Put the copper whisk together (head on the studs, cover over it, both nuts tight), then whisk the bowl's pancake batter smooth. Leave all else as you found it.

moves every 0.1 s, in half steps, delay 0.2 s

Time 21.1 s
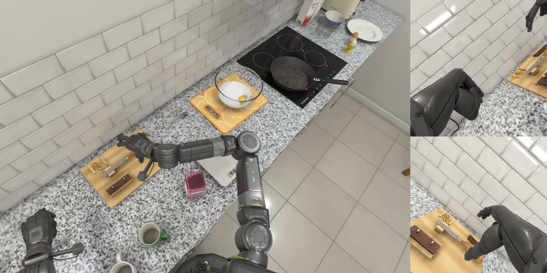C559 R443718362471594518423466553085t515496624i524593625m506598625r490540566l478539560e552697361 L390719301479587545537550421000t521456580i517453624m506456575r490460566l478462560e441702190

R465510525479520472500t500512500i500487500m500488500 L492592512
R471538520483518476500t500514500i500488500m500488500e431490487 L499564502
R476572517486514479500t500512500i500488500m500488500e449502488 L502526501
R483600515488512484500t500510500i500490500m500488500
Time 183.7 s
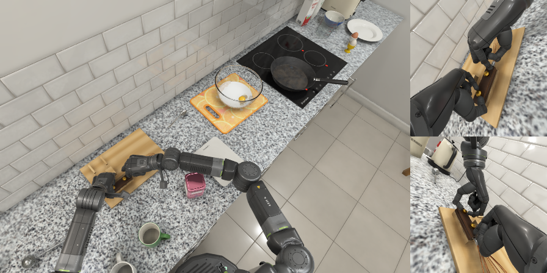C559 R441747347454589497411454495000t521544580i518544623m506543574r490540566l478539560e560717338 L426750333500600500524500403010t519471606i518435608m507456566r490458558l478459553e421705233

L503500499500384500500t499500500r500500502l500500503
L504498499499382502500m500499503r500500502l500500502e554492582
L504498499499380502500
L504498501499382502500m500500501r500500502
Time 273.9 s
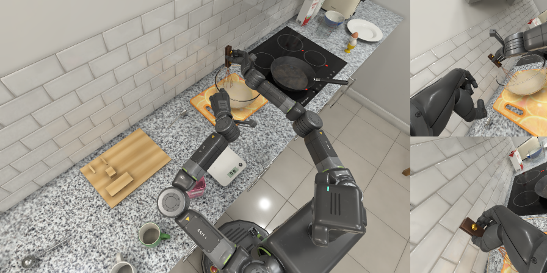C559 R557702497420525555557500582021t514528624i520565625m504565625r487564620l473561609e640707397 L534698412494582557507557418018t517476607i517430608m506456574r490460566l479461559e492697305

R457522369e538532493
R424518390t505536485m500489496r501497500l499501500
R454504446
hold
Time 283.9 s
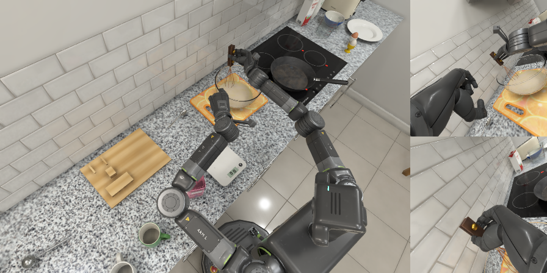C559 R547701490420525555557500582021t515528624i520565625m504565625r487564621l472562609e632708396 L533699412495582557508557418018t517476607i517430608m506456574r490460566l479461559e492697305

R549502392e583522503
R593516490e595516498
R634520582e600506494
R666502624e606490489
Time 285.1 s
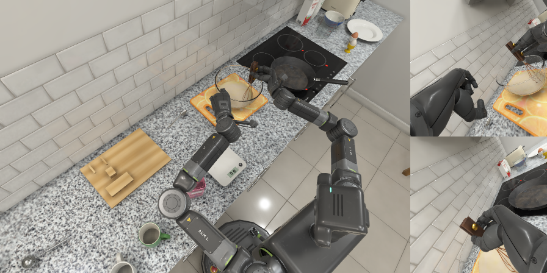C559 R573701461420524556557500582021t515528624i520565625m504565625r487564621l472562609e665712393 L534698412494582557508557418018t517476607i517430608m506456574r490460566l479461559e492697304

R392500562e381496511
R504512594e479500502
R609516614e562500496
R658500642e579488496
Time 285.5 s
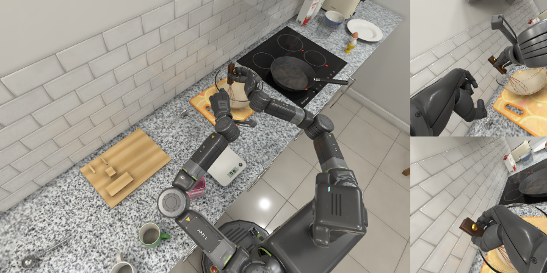C559 R547702467420525555557500582021t514529624i520565625m504565625r487565621l472562609e644711396 L533699412495582557508557418018t517476607i517430608m506456574r490460566l479461559e492697305

R619478647e519476500
R503474610e422472507
R393488548e361476502
R339496472e363488496
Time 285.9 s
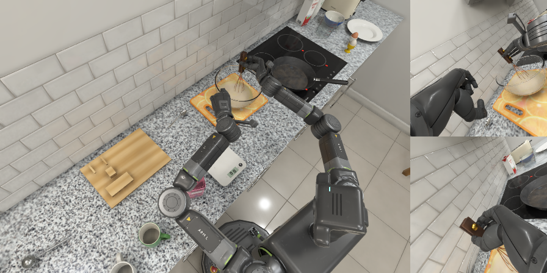C559 R571702493420524555557500582021t515529624i520565625m504565625r487564621l472562609e649708396 L535698412494582557507557418018t517476607i517430608m506456574r490460566l479461559e492697305

R356494419e413502491
R411492377e482518496
R462494360e525524502
R522496362e570524503
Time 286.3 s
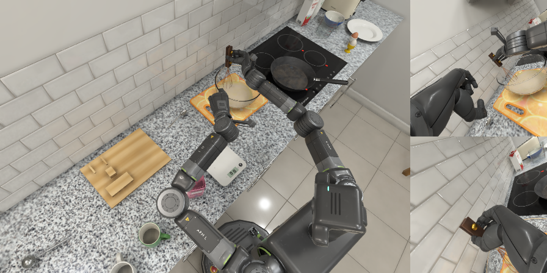C559 R544701488420525555557500582021t515529624i520565625m504565625r487564621l472562609e632708396 L533699412495582557508557418018t517476607i517430608m506456574r490460566l479461559e492697305

R562498371e598520502
R592508449e601514498
R593522563e573508496
R603514652e547494496
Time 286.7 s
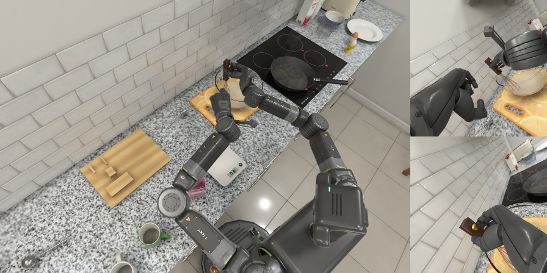C559 R550701463421524556557500582021t514528624i520565625m504565625r487565621l472562609e648712396 L534698412494582557507557418018t517476607i517430608m506456574r490460566l479461559e492697305

R619494676e530478499
R621476601
R605476487
R563486392
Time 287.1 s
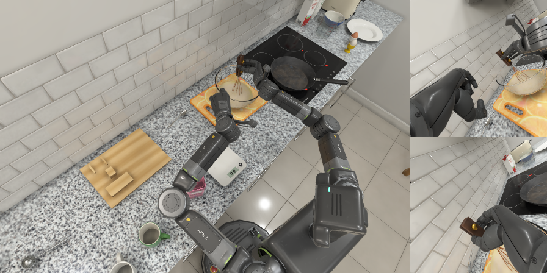C559 R570703489420524555557500582021t515529624i520565625m504565625r487564621l472562609e657709395 L534698413494582557507557418018t517476607i517430608m506456574r490460566l479461559e492697305

R513492351t502536484e574506477
R455496356e516504495
R403500381e453506515
R366500426e399510527
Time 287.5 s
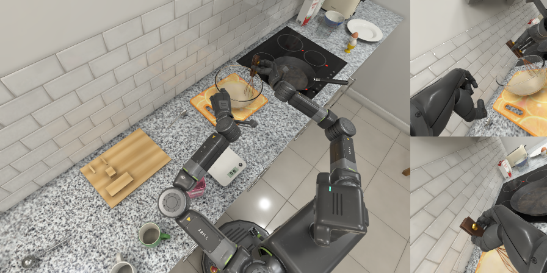C559 R580701470420524556557500582021t514528624i520565625m504565625r487564621l472562609e671710392 L534698412494582557507557418018t517476607i517430608m506456574r490460566l479461559e492697304

R346498477e361506528
R389502538e388500517
R489516601e465500504
R565520621e524500497
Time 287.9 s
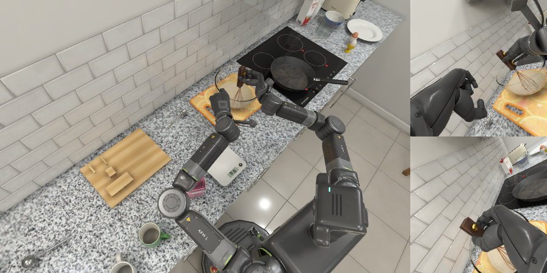C559 R555701460420524555557500582021t513529624i520565625m504565625r487565621l472562609e650711396 L533698412494582557508557418018t517476607i517430608m506456574r490460566l479461559e492697305

R571512581
R531502527
hold
Rt505536484
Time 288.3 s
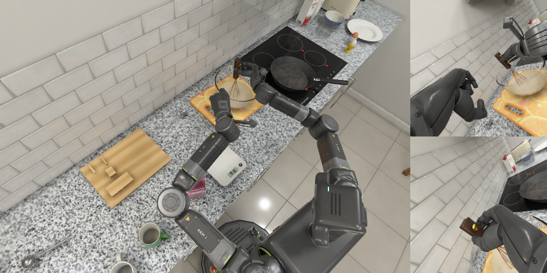C559 R562705478420524555557500582021t513529624i520565625m504565625r487565621l472562609e653711396 L534698412494582557507557418018t517476607i517430608m506456574r490460566l479461559e492697305

hold
hold
R504496499
R506496500
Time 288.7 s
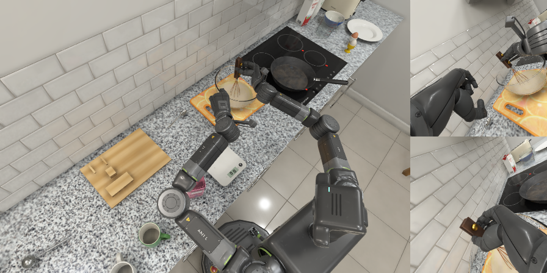C559 R561705477420524555557500582021t514529624i520565625m504565625r487565621l472562609e653711396 L533698412495582557508557418018t517476607i517430608m506456574r490460566l479461559e492697305

hold
R501496498
hold
hold
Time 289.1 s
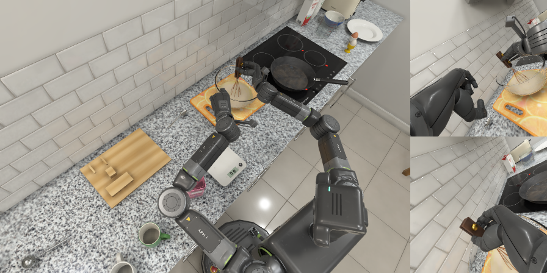C559 R562705478420524555557500582021t514529624i520565625m504565625r487565621l472562609e653711396 L534698412494582557507557418018t517476607i517430608m506456574r490460566l479461559e492697305

hold
hold
hold
hold
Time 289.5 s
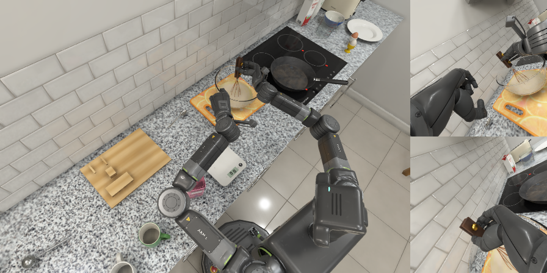C559 R562705478420524555557500582021t514529624i520565625m504565625r487565621l472562609e653711396 L534698412494582557507557418018t517476607i517430608m506456574r490460566l479461559e492697305

hold
hold
hold
hold
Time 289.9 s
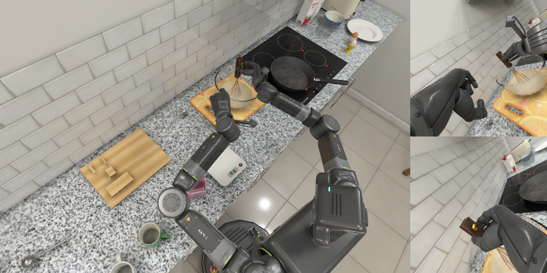C559 R562705478420524555557500582021t514529624i520565625m504565625r487565621l472562609e653711396 L534698412494582557507557418018t517476607i517430608m506456574r490460566l479461559e492697305

R533478462
R564460430
R582446421e594482481
R573450435e577478480
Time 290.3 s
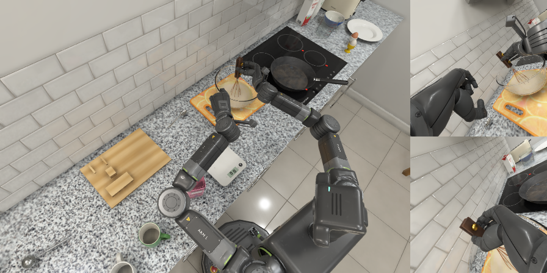C559 R565703475420524555557500582021t514529624i520565625m504565625r487565621l472562609e660711395 L533698412495582557508557418018t517476607i517430608m506456574r490460566l479461559e492697305

R549478465
R526508491
R503532511
R486532523
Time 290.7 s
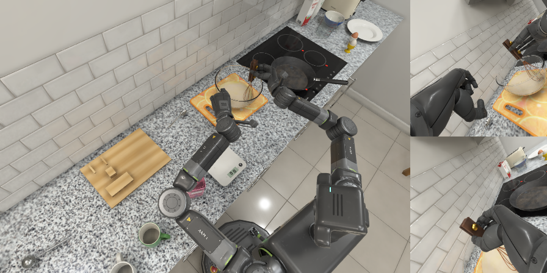C559 R578696464420524556557500582021t514529624i520565625m504565625r487565621l472562609e672709392 L534698412494582557507557418018t517476607i517430608m506456574r490460566l479461559e492697305

R466530533
R450526539
R441514540e431506518
R448498532e441494515
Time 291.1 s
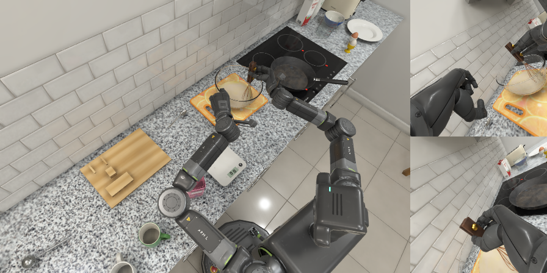C559 R574703470420524555557500582021t514529624i520565625m504565625r487565621l472562609e666712393 L534698412494582557507557418018t517476607i517430608m506456574r490460566l479461559e492697305

R493474508
R545458485
R584448474
R585450477
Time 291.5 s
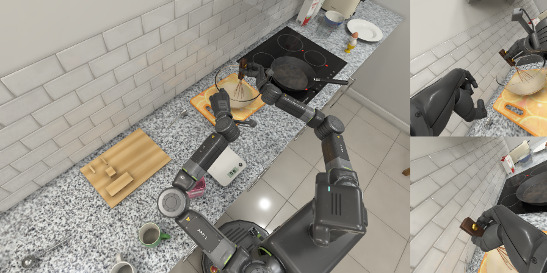C559 R568703475420524555557500582021t514529624i520565625m504565625r487565621l472562609e662710394 L533698412495582557508557418018t517476607i517430608m506456574r490460566l479461559e492697305

R558476489
R525508502
R492530512
R476534517
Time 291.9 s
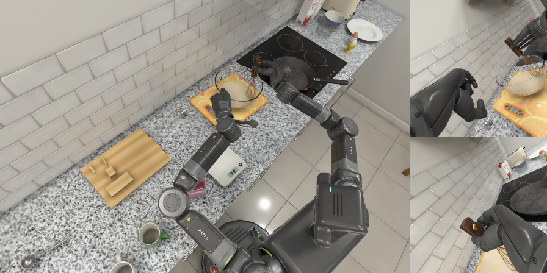C559 R582696472420524555557500582021t514529624i520565625m504565625r487565621l472562609e672709391 L534698412494582557507557418018t517476607i517430608m506456574r490460566l479461559e492697305

R453530517e456512513
R437526514e440510517
R427512511e429508518
R437498507e437504514
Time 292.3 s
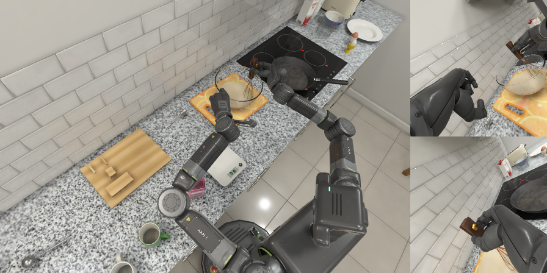C559 R576703476420524555557500582021t514529624i520565625m504565625r487565621l472562609e665711393 L534698412494582557507557418018t517476607i517430608m506456574r490460566l479461559e492697305

R488476505e484488505
R547460504
R587448509
R586450513
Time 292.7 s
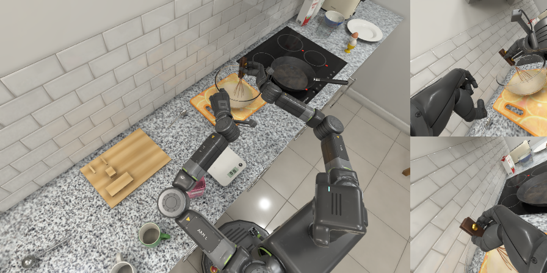C559 R568703478420524555557500582021t514529624i520565625m504565625r487565621l472562609e661710395 L533698412494582557508557418018t517476607i517430608m506456574r490460566l479461559e492697305

R554478515
R519508514
R487530508
R469532505
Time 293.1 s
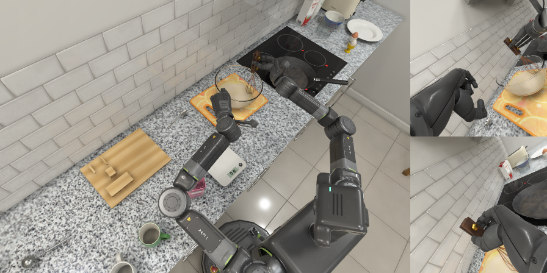C559 R583697481420524555557500582021t514529624i520565625m504565625r487565621l472562609e669708393 L534698412494582557507557418018t517476607i517430608m506456574r490460566l479461559e492697305

R451530495
R435526486e453510510
R428514477
R438496478
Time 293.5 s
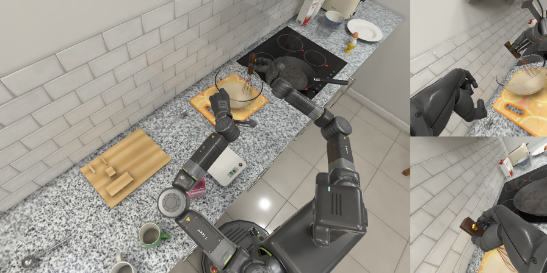C559 R576703482420524555557500582021t515529624i520565625m504565625r487564621l472562609e662711394 L534698412494582557507557418018t517476607i517430608m506456574r490460566l479461559e492697305

R486476498
R538460525
R574450544
R571452548e526470498
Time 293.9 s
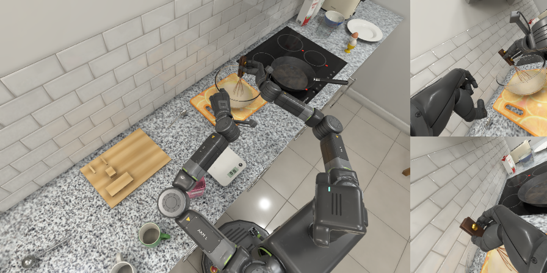C559 R568703481420524555557500582021t515529624i520565625m504565625r487564621l472562609e658710395 L533698412495582557508557418018t517476607i517430608m506456574r490460566l479461559e492697305

R543478537
R510506520
R484528503
R469532490
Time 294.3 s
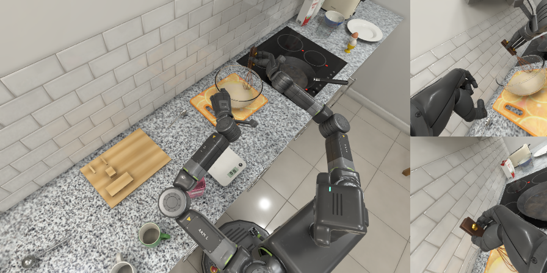C559 R579697489420524555557500582021t515529624i520565625m504565625r487564621l472562609e661707395 L534698412494582557507557418018t517476607i517430608m506456574r490460566l479461559e492697305

R455532475
R446526460
R442512450
R445500447e476504503
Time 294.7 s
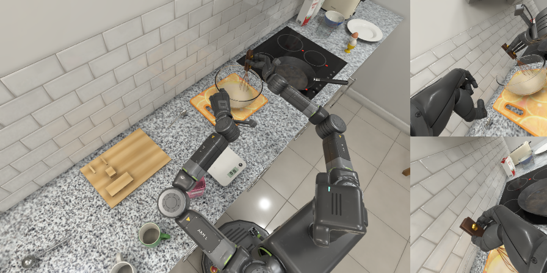C559 R573703488420524555557500582021t515529624i520565625m504565625r487564621l472562609e657711395 L534698412494582557507557418018t517476607i517430608m506456574r490460566l479461559e492697305

R465494464
hold
hold
hold
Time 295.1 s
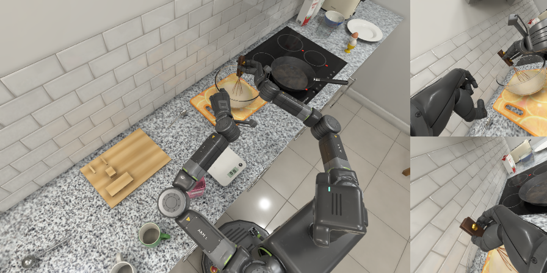C559 R564704480420524556557500582021t515529624i520565625m504565625r487564621l472562609e654712395 L534698412494582557507557418018t517476607i517430608m506456574r490460566l479461559e492697305

hold
hold
hold
hold
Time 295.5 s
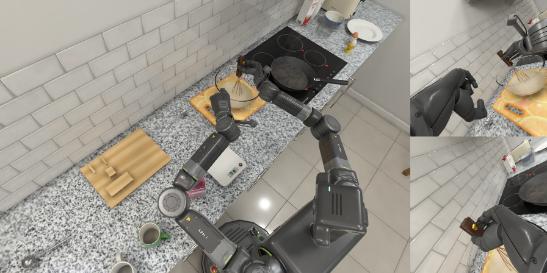C559 R564705480420524555557500582021t515529624i520565625m504565625r487564621l472562609e654712395 L534698412494582557507557418018t517476607i517430608m506456574r490460566l479461559e492697305

R499496496
hold
hold
hold
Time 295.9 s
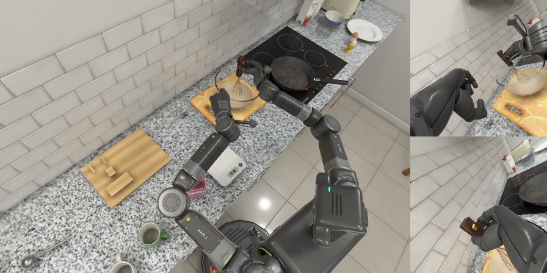C559 R564705480420524555557500582021t515529624i520565625m504565625r487564621l472562609e654712395 L534698412494582557507557418018t517476607i517430608m506456574r490460566l479461559e492697305

hold
hold
hold
hold
